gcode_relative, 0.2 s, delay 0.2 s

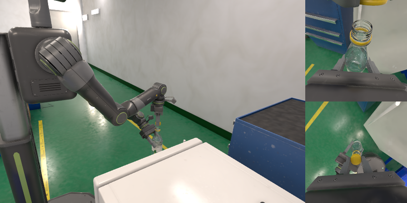R 572 -80 855, 0 0 -100, -49 -87 -1, 32. L 577 -87 713, 28 -76 -59, -94 -34 -1, 58. Camera 54 -886 1342, 48 81 -35, 87 -50 4

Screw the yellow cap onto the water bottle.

T1 G91 G1 X-0.2 Y-2.3 Z0.2 A-0.3 B-0.2 C23.8 S24.5
T2 G91 G1 X0.4 Y0.7 Z1.2 A0.0 B0.0 C0.0 S54.5
